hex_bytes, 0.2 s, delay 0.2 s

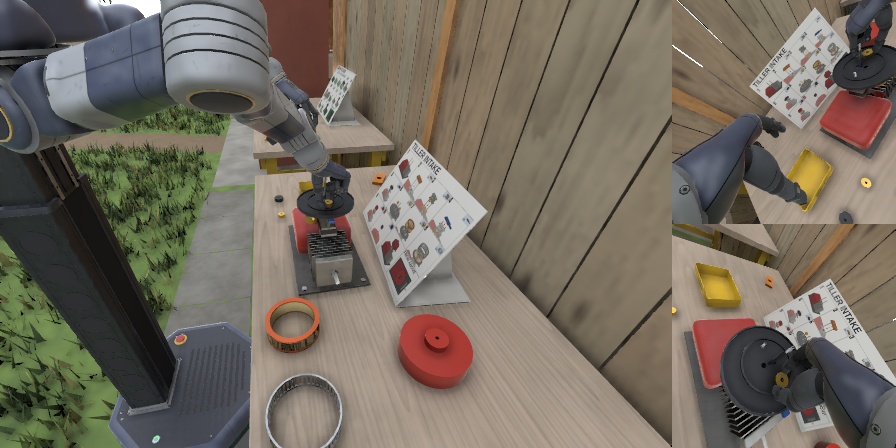R -17 385 674, -1 100 -1, 63 1 78, 7, tips 15 32 124, 15 65 125, 6 43 67, -10 40 59, -21 40 53. L -125 284 994, 0 100 0, -98 0 22, 94, tips 15 7 124, 24 -102 125, 6 -101 125, -10 -40 66, -21 -39 59. Base. Camera 606, 1 56 83, 100 -1 0

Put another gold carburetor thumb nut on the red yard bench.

7FB7FE8007F77FE770FFF8037F38007FF81480680180D7EE800800800800800800800800800800800800067800800800800800800800800800800800800800800800800800800
